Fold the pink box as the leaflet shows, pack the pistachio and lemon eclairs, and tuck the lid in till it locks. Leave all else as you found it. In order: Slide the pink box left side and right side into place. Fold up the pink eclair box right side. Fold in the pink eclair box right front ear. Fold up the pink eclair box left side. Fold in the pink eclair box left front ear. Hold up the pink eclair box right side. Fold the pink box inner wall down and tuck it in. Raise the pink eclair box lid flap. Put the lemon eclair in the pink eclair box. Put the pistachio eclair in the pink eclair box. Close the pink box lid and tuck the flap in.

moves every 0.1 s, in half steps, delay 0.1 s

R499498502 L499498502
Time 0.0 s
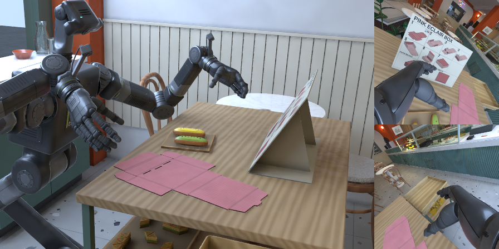C519 R462590508578562507503506400096t515488623i521606624m504606625r487607622l472604602e366588486 L541593639494542409401488502096t515512623i521394624m504394625r487393622l472396602e479633712

B496498499
B485494496
B470489493
B457485490
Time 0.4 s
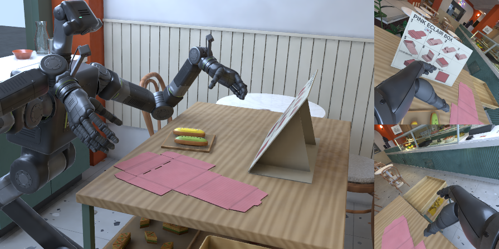C519 R453590507578562505502506400096t515488623i521606624m504606625r487607622l472604602e359589485 L534594636492542410401487503096t515512623i521394624m504394625r487393622l472396602e474633711

B447481487
B444480486
B445480486
B452483488
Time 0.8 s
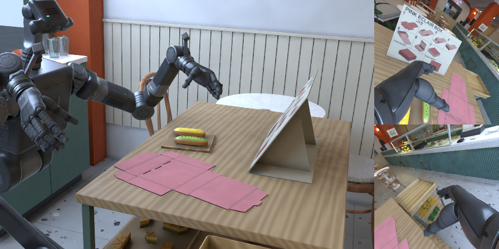C519 R423590503579562503498506400096t515488623i521606624m504606625r487607622l472604602e330588486 L508593629489542410401488507096t515512623i521394624m504394625r487393622l472396602e454633707

R504500500 B464487491
B478492495
hold
hold
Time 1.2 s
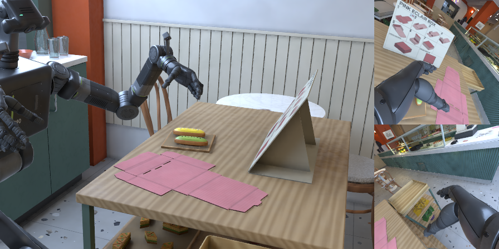C519 R413590502579562502497506400096t515488623i521606624m504606625r487607622l472604602e317588486 L500593627488542410401488508096t515512623i521394624m504394625r487393622l472396602e444633705

hold
hold
hold
hold
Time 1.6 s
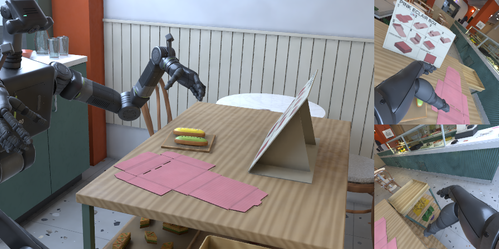C519 R414590502579562502497506400096t515488623i521606624m504606625r487607622l472604602e317589486 L501593627488542410401488508096t515512623i521394624m504394625r487393622l472396602e445633705

hold
hold
hold
R497492501 L497490501
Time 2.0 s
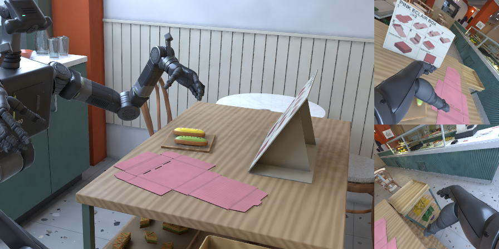C519 R414590502579562502497506400096t515488623i521606624m504606625r487607622l472604602e317589486 L501594627488542410401488508096t515512623i521394624m504394625r487393622l472396602e445633705

R496478503e492476502 L496478503e496480503
R495462502e486454506 L495462502499500497500e491462504
R494450503499500497500e479432509 L495448504e486448504
R494444503e478424511 L495444502e491442500
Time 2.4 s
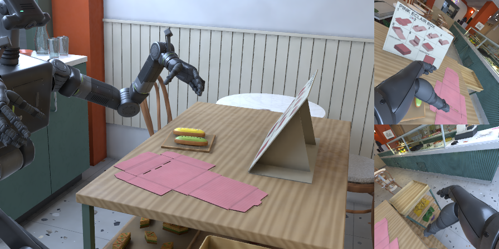C519 R413584502579561502497506400096t515488623i521606624m504606625r487607622l472604602e315581487 L501587628488542410401489508096t515512623i521394624m504394625r487393622l472396602e444626706

R497442501e480416512 L497440501e494440499
R500446500e483420511 L500446500e492444498
R502454501e485426510 L500454500e489448499
R499452502e484424512 L500454500e490448497
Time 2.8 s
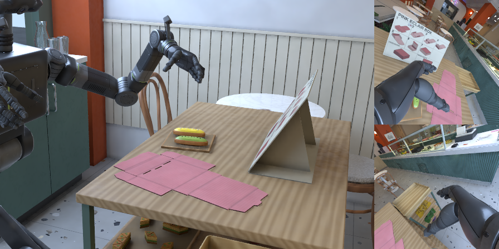C519 R413572503579561502497506400096t515488623i521606624m504606625r487607622l472604602e311565489 L500575628488542410401489508096t515512623i521394624m504394625r487393622l472396602e442615705

R500452500e484422512 L500452500e492448498
R500452500e485426510 L499454502e492450498
R500456500e488430510 L502458501e491452500
R500454500e489426512 L502456501e492450498
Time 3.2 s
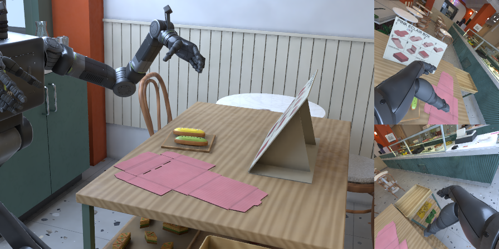C519 R413563502579561501497506400096t515488623i521606624m504606625r487607622l472604602e308551492 L501566628488542410401489508096t515512623i521394624m504394625r487393622l472396602e441605705

R500452500e489422512 L502452501e495448497
R502452501e492426511 L500454500e495450497
R502456501499500502500e494430511 L500456500e494452499
R502456501e494432511 L500458500e494454499
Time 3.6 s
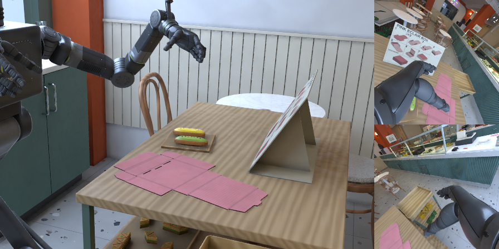C519 R413555502579561501497506400096t515488623i521606624m504606625r487607622l472604602e306536494 L501559628488542410401489508096t515512623i521394624m504394625r487393622l472396602e439595704

R500460500e493434510 L502460501501500503500e495456497
R500466500e494440506 L502468501e492460498
R500478500e495456504 L503480499e493472501
R500492500502500501500e498476504 Le495490502
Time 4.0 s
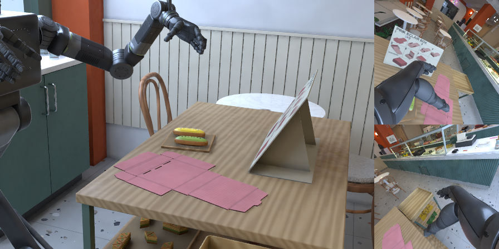C519 R413549502579562501497506400096t515488623i521606624m504606625r487607622l472604602e305524495 L501552628488542410401488508096t515512623i521394624m504394625r487393622l472396602e438587704

L500500500
hold
hold
hold
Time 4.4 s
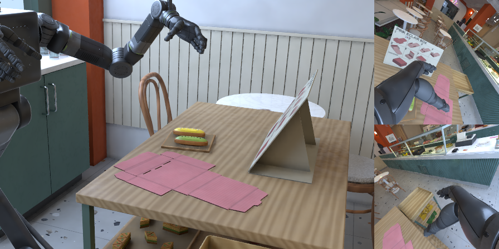C519 R413549502579562502497507400096t515488623i521606624m504606625r487607622l472604602e305524496 L501553628488542410401488508096t515512623i521394624m504394625r487393622l472396602e438587704

hold
R501498503501500498500
R504502505508500498500
R508510506520498492500e497516496
R512516511535498489500e495526493
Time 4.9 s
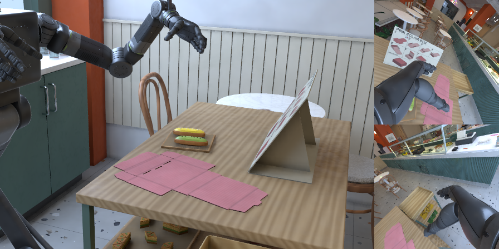C519 R415550503580559507498515401096t515488623i521606624m504606625r487607622l472604602e305525495 L501553628488542410401488508096t515512623i521394624m504394625r487393622l472396602e438587704

R518518517548498482500e494536490
R526518523563498479500e496544486
R532514529575498474500e495556484
R538508534588500470500e500566482
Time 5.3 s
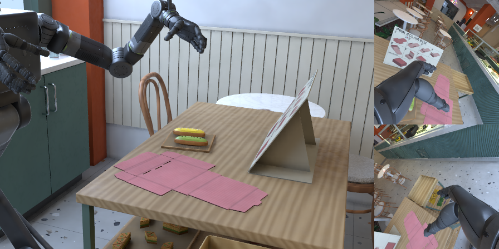C519 R419553508587542527503550414096t515488623i521606624m504606625r487607622l472604602e304533493 L501553628488542410401488508096t515512623i521394624m504394625r487393622l472396602e438587704

R542496536600502465500e505578482
R547484534616502462500e513584484
R552466530625502460500e516590486
R554454518634504461500e532594487
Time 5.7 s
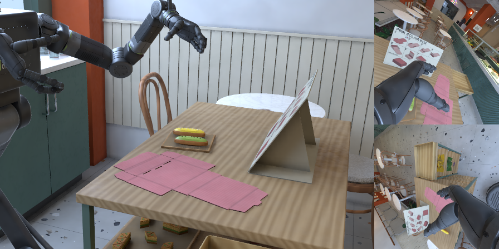C519 R429549515592492539521593469096t515488623i521606624m504606625r487607622l472604602e306548490 L501552627488542410401488508096t515512623i521394624m504394625r487393622l472396602e438587704

R556444501645506462500e537598490
R559442479651506463500e550596495
R561448458657506466500e559594500
R565466437661506470500e570592505
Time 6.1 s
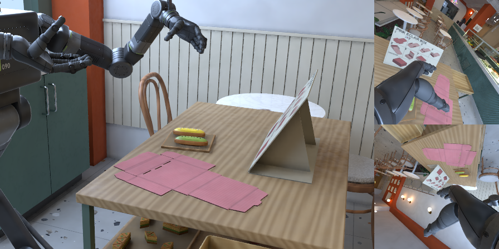C519 R441535508583445492546559566096t515488623i521606624m504606625r487607622l472604602e315567488 L501552627488542410401488508096t515512623i521394624m504394625r487393622l472396602e438587704

R571490427664506477500
R577520423662504482500
R584552432658504489500
R591582449652504495500
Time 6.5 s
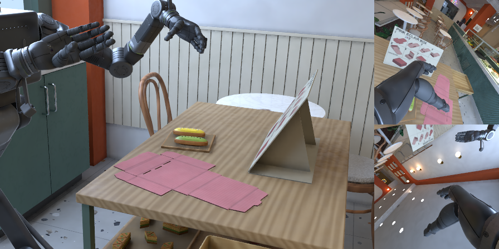C519 R457542491577476440551466579096t515488623i521606624m504606625r487607622l472604602e331583491 L501553627488542410401488508096t515512623i521394624m504394625r487393622l472396602e438587704

R596606472647506501500e598554532
R594622502637508507500e598544537
R590630530625510512500e596532537
R582632555615510518500e592524540
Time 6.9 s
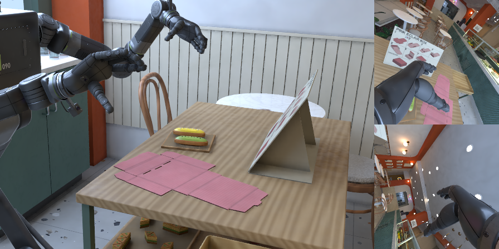C519 R473565491573530439555422528096t515488623i521606624m504606625r487607622l472604602e350592498 L501553627488542410401488508096t515512623i521394624m504394625r487393622l472396602e438587704

R571628574601510522500e587516542
R556618586588510526500e579510542
R543606593575510529500e573504541
R531590591562510528500e564500537
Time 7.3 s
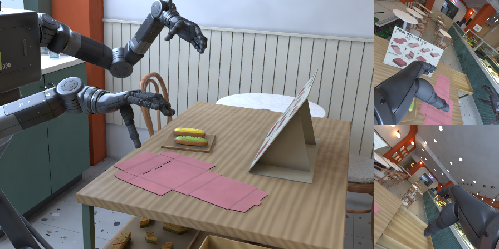C519 R486593510559575470569434472096t515488623i521606624m504606625r487607622l472604602e366595506 L501553628488542410401488508096t515512623i521394624m504394625r487393622l472396602e438587704

R518570585550510525500e556496532
R509556573538510522500e545496526
R504540556527508517500e533496522
R501528541518504514500e525496518
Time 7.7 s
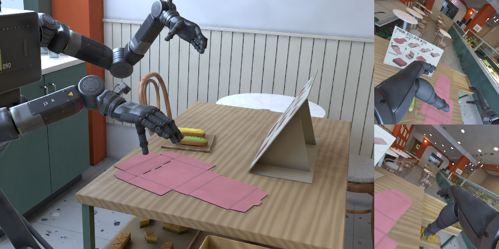C519 R488604523548587486574451454096t515488623i521606624m504606625r487607622l472604602e375594511 L501553628487542410401488508096t515512623i521394624m504394625r487393622l472396602e438587704

R498514524511502508500e515496510
R498506508
hold
hold
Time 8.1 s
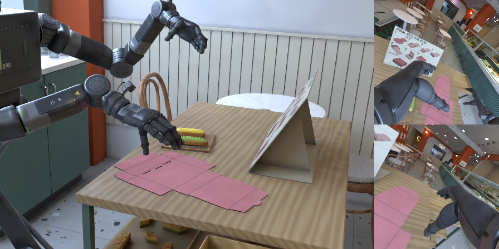C519 R488607526544589490576457451096t515488623i521606624m504606625r487607622l472604602e377594513 L501553628487542410401488508096t515512623i521394624m504394625r487393622l472396602e438587704

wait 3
R496494500
R494494499
hold
hold
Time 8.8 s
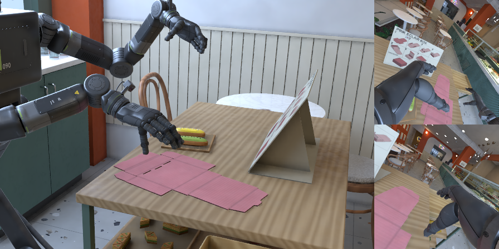C519 R487606526544589490576456451096t515488623i521606624m504606625r487607622l472604602e376594512 L501553628487542410401488508096t515512623i521394624m504394625r487393622l472396602e438587704

R498498499
hold
R507510504t500505501i500495501m500494500r500494500l500496502 L510514481504504493500t500495501i500505501m500506500r500506500l500504502
R518532512t500511501i500489501m500489500r500489500l500492504 L530542448512510482500t500489501i500511501m500511500r500511500l500508504
R530552520t500511501i500488501m500488500r500488500l500493504 L546570418520516470500t500489501i500512501m500512500r500512500l500507504
R533560522t500512500i500488500m500488500r500488500l500495502 L552582407526518464500t500488500i500512500m500512500r500512500l500505502
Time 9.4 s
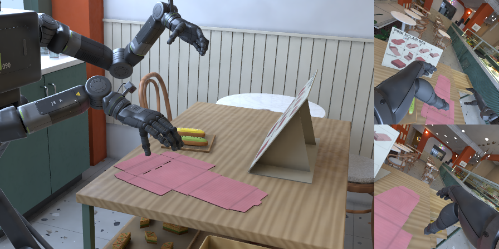C519 R490610528544589490576457451086t515496624i521597626m504598625r488598622l472599605e378596516 L505558622487547413401495512086t515504624i521403626m504402625r488402622l472401605e440589698

R533558522t500512500i500489500m500488500r500488500l501494503 L548584410528518460500t500488500i500511500m500512500r500512500l501506503
R533556522t500512500i500489500m500488500r500488500l501493503 L542588413531518460500t500488500i500511500m500512500r500512500l501507503
R525542518t500512500i500489500m500488500r500488500l500489502 L536592415532518456500t500488500i500511500m500512500r500512500l500511502
R512524511t500511500i500489500m500488500r500488500l500486501 L535598417537518452500t500489500i500511500m500512500r500512500l500514501
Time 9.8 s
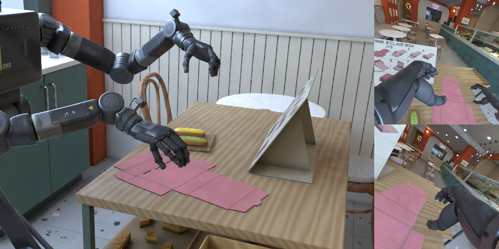C519 R497622532544589490576457451057t515511624i521582626m504583625r488583622l473591609e383599523 L515576605491566425405516526057t515489624i521418626m504417625r488417622l473409609e442590686

Rt500510500i500488500m500488500r500488500l500489500 L534600423542520447500t500490500i500512500m500512500r500512500l500511500
Rt500509500i500492500m500490500r500493500l500490500 L532604427547522441500t500491500i500508500m500510500r500510500l500510500
Rt500508500i500494500m500495500r500495500l500490500 L530600435546522443500t500492500i500506500m500505500r500505500l500510500
Rt500503500i500496500m500497500r500497500l500496500 L528596440540520451500t500497500i500504500m500503500r500503500l500504500
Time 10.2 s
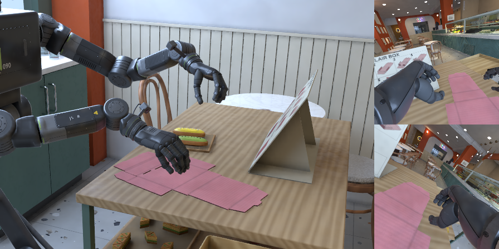C519 R498624533544589490576457451029t515524625i521569626m504568625r488570622l472573609e383600524 L523600589511586450423539550029t515476625i521431626m504432625r488432622l472427609e443591675

Ri500499500m500499500l500496500 L524586447528514465500i500501500m500501500l500504500
Rt500506499i500495499m500497500 L517578450t500494499i500505499m500503500
R497496501t500502500i500499500m500499500r500499500 L515572451t500498500i500501500m500501500
L513570450
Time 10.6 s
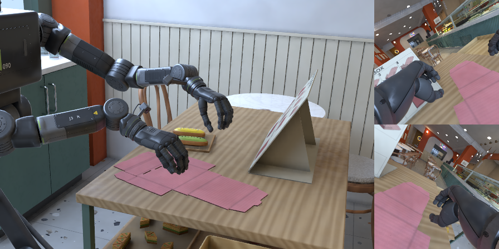C519 R498624533544589490576457451022t515528624i521565625m504566625r488567622l472569609e383600524 L528616579521589459432543560022t515472624i521436625m504435625r488433622l472431609e442592664

Ri500502500m500501500 L508556459i500498500m500499500
L502530479501498498500
hold
hold
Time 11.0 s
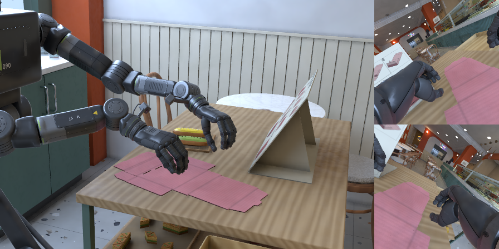C519 R498624532544589490576457451024t515527625i521566625m504566625r488567622l472569609e383600524 L530624574522589460432543559024t515473625i521434625m504434625r488433622l472431609e441591656

hold
hold
hold
L497494501
R499498502
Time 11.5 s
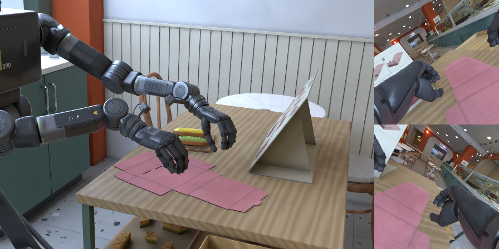C519 R498624533544589490576457451024t515527625i521566625m504566625r488567622l472569609e383600524 L529624574522589460432544559024t515473625i521434625m504434625r488433622l472431609e441591656

L496494503
hold
hold
hold
R497528496e499504502 L497526496
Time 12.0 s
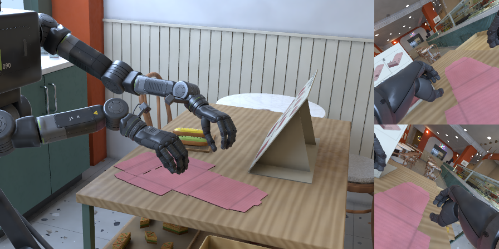C519 R498624533544589490576457451024t515527625i521566625m504566625r488567622l472569609e383600524 L529623574522589460432544559024t515473625i521434625m504434625r488433622l472431609e442591656

R498556495e496512507 L497554494
R497568494 L495566493
R499552497 L496554498
R498536499 L497538501
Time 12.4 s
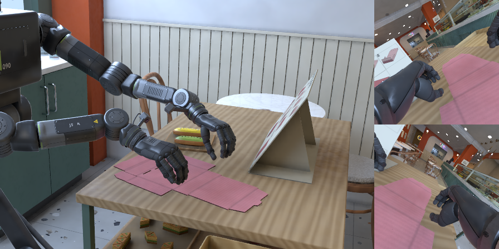C519 R498635532544589490576457451024t515527625i521566625m504566625r488567622l472569609e382602525 L529634573522589460432544559024t515473625i521434625m504434625r488433622l472431609e440592651

R497526501 L496524503
L497508501
hold
hold
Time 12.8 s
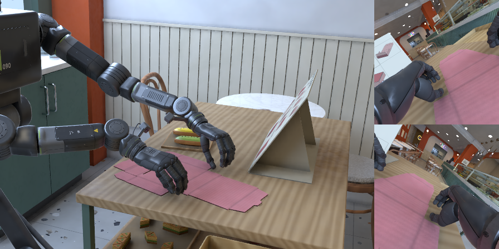C519 R498638531544589490576457451024t515527625i521566625m504566625r488567622l472569609e381604527 L529638573522589460432544559024t515473625i521434625m504434625r488433622l472431609e439592649

hold
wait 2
L495496502
R498496504
L495496504
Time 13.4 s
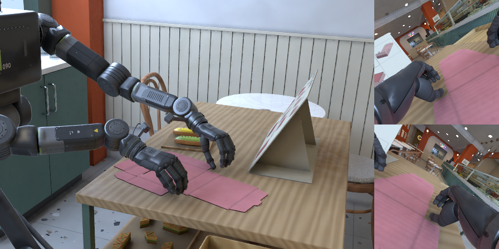C519 R498638532544589490576457451024t515527625i521566625m504566625r488567622l472569609e381604527 L529638573522589460432544559024t515473625i521434625m504434625r488433622l472431609e439592649

hold
hold
hold
R498502499 L497502501
R498506499 L497506501
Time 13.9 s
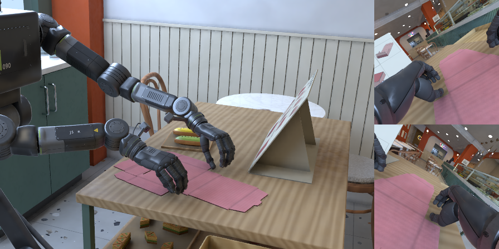C519 R498638532544589490576456451024t515527625i521566625m504566625r488567622l472569609e381604527 L529638573522589460432544559024t515473625i521434625m504434625r488433622l472431609e439592650

L496506500
R497502501
hold
hold
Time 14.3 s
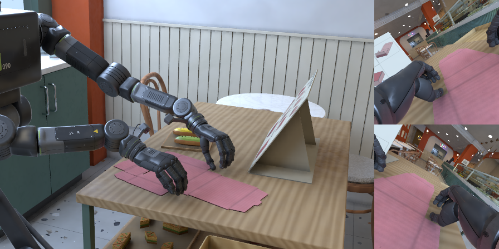C519 R498639532545589490576456451023t515528624i521566625m504566625r488567622l472569609e381604527 L529639573522589460432544559023t515472624i521434625m504434625r488433622l472431609e439592649

R489500508500496500500 L483500511500496500500
R482500513500492500500t500498500 L466500521500492500500t500502500
R474500518500488500500 L452500531500490500500
R470498522500486500500t499496501 L444498533500486500500t500504501
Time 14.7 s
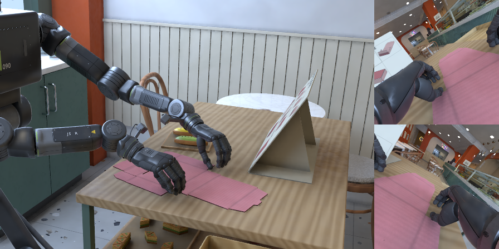C519 R495639534545589492578457455022t515529624i521566625m504566625r488567622l472569609e379605525 L523639577524589461429543556022t515470624i521434625m504434625r488433622l472431609e437600659

R465498522500484500500t499496501 L436500539500484500500t500504501
R464498524500482500500t499496501 L434500539500482500500t500504501
R464498524500482500500t500496501e472496472 L435500540500482500500t500504501
R464498524500482500500 L438500540500482500500t499505501
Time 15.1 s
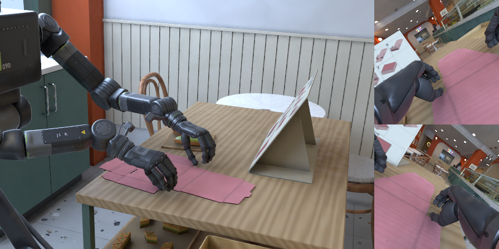C519 R488639539546589497583456465024t515528624i521566625m504566625r488567622l472569609e373606520 L511639584529589464423544547023t515472624i521434625m504434625r488433622l472431609e426613669

R464500524500482500500t500496500 L437500541500482500500
R464500524502482501500 L437502541502482501500
R468500522502484501500 L444502538502484501500
R479498514t500496501 L464500526
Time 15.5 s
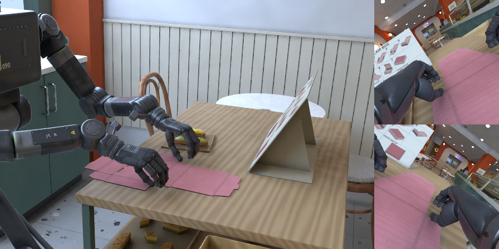C519 R483639543545589502586457473024t515527624i521566625m504566625r488567622l472569609e367605515 L501639591532589468419544539024t515472624i521434625m504434625r488433622l472431609e414622674

L486502513500496500500
hold
Lt499504500
L499502502
B495500500
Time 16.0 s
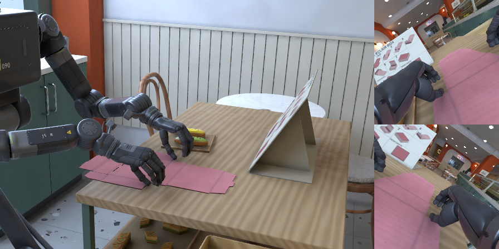C519 R482639544545589503587457474025t515527624i521566625m504566625r488567622l472569609e367605515 L499639592533589468418544538024t516473624i521434625m504434625r488433622l472431609e412624674

B482500500
B468500500
L488498505500500500500t498507501 B462500500
B467500500
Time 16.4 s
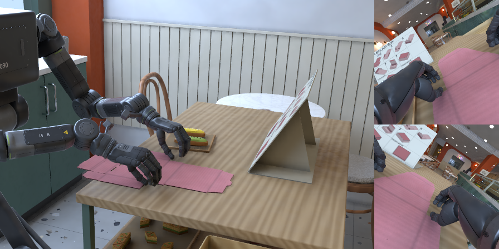C519 R475639547545589503587457474022t515529624i521566625m504566625r488567622l472569609e357605518 L492639595532589468418543538022t515471624i521434625m504434625r488433622l472431609e402624678

Rt499496501 Lt499506501 B482500500
Rt500501500 Lt500500501
L516508495t501498500
Rt500503499 Lt501497500
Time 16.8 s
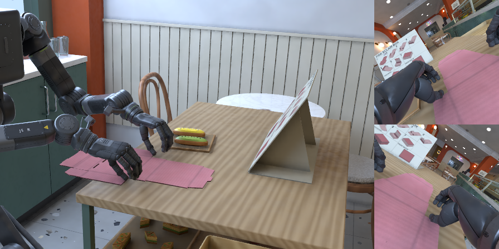C519 R467638550546589503586457474026t515526625i521566625m504566625r488567622l472569609e353605520 L484638598533589468418544537027t514475625i521434625m504434625r488433622l472431609e399623679

hold
hold
hold
Rt499498501
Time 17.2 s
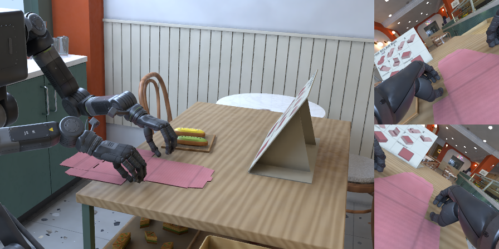C519 R468639549545589503587457474023t515528624i521566625m504566625r488567622l472569609e353605520 L485639598532589468418543538023t515471624i521434625m504434625r488433622l472431609e399624680

hold
Rt500499500 Lt500503501
Rt500499500
R500496500t500497500i500502500m500502500r500502500l500502500 L500496500t500506501i500498500m500498500r500498500l500498500
R505476498t500490500i500507500m500507500r500508500l500508500 L505476496t500513500i500492500m500492500r500492500l500492500
R506456497500498500500t500483500i500512500m500512500r500511500l500512500 L508456489501504503500t500521499i500487500m500487500r500489500l500488500
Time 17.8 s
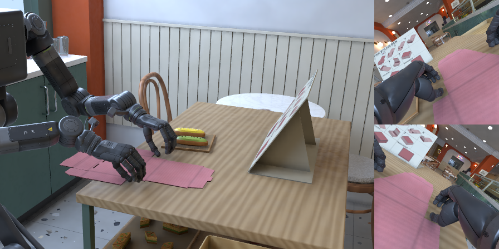C519 R468639549545589503587457474026t515526624i521568625m504568625r488568622l472570610e353604520 L486639598532589468418543538026t515473625i521432625m504432625r488432622l472430610e399623679

R481452497498480495500t500489500i500510500m500510500r500510500l500510500 L492456473503522515500t500520499i500484500m500484500r500484500l500484500
R446470499495456488500t500495500 L467478460507542529500t500515500i500483500m500483500r500483500l501487499
R419488500495440484500 L447496451510556537500t500513500i500483500m500483500r500483500l501488497
R408494503496436482500t500501500r500501500 L438502446511560540500t500514500i500483500m500483500r500483500l500488495
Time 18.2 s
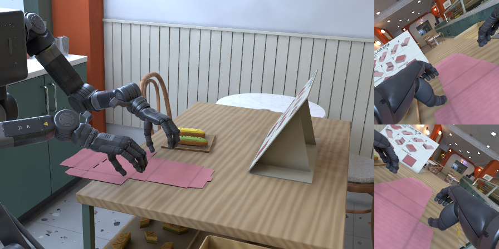C519 R461632549549587512587451496050t515514624i521579625m504579625r488579622l472581610e345598510 L481633590511594467423529557075t515499624i521409626m504409626r487409622l473410609e410615680

R405496504496434482500 L441504448511560542500t500514499m500484500r500485500l499488495
R405496504495434484500 L449508455511558540500i500493499r500489499
R408496503495436484500 L462520466506542528500i500496499l500496498
R410498502497438485500e488404464 L472538480501520514500l500497498
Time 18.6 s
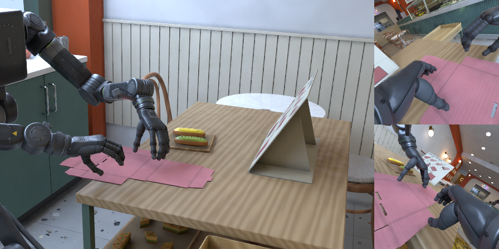C519 R445631550550582528577443530050t515514624i521579625m504579625r488580622l472582610e335579497 L470635582479595476443508582096t515512623i521396625m504394626r487394622l472398604e419606672

R423512504498448487500e496444482 L483542493
R442528507498460492500e505482496 L493534501l500499500
R471546512 L496522503l500499500
R494556511500490500500 L496522503
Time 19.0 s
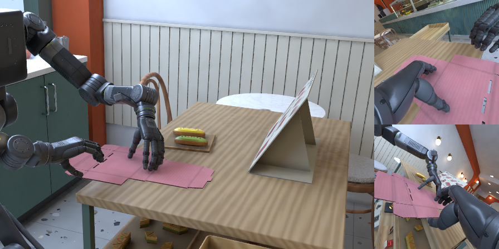C519 R431635552546579541558438553050t515514624i521579625m504579625r488580622l472582610e335574495 L468640580475594477447507584096t516513623i521396625m504394626r488393621l472396602e418607670

R504544509 Lr500501501
hold
Lt499498501m499500500
R500498500 Lr499500501
